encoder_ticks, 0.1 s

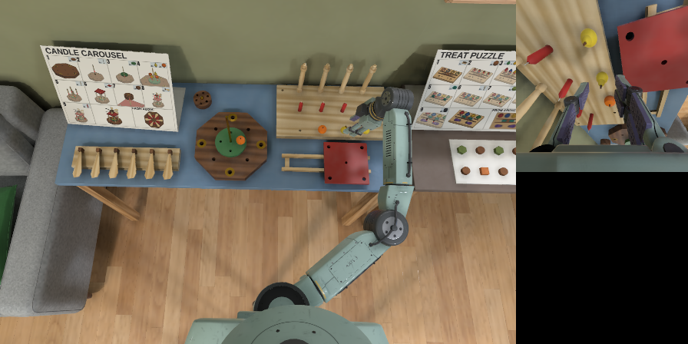R joints 58 91 -75 58 99 -94 -73, 835 -261 96, 16 27 -95, -96 27 -8, 43. Torso joints 575. Base. Camera 251 56 1236, 33 1 -94, 2 -100 0
2706,3089,1190,2704,3173,980,1213,43,575,0,0,2048

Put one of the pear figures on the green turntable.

2704,3069,1185,2714,3160,996,1218,43,575,0,0,2048
